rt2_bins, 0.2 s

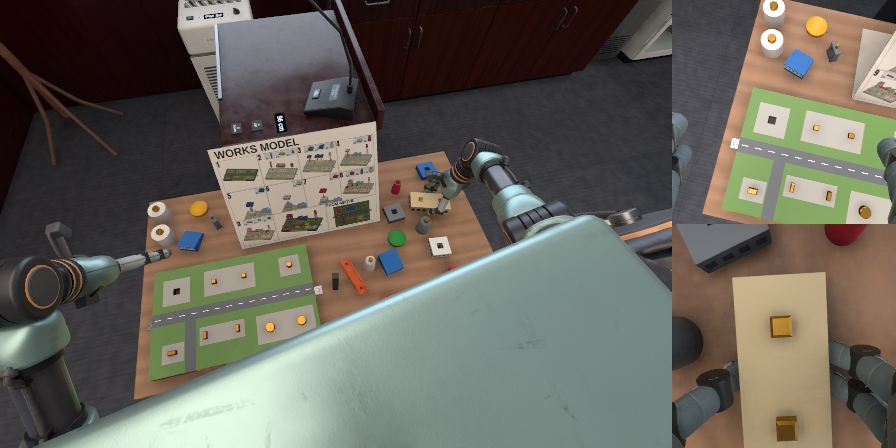R 460 -484 23, 12 24 -96, 89 -45 0, 49, tips 0 -33 145, 12 33 147, -12 33 147. L 428 263 305, 45 0 -89, 0 -100 0, 126, tips 0 75 145, 12 -74 147, -12 -74 147. Base. Camera 112 -25 830, 43 -18 -89, -38 -92 0

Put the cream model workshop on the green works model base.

0 128 128 129 128 128 128 187 128 143 124 128 116 126 128 116 126 128 128 128 128 128 128 0 128 128 128 128 128 128 128 128 128 128 128 128
